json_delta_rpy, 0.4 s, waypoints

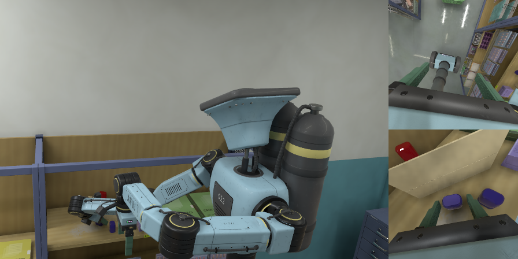R 431 -557 1066, -50 -50 -71, -71 71 0, 62. L 417 -63 1285, 0 0 -100, 0 -100 0, 110. Camera 645 966 2014, -37 -88 -30, -93 36 9

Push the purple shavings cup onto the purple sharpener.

{"right": {"position": {"x": 8.2, "y": 20.3, "z": 34.8}, "rotation": {"roll": 2.0, "pitch": -1.1, "yaw": 6.8}}, "left": {"position": {"x": 0.1, "y": 0.1, "z": 0.0}}}
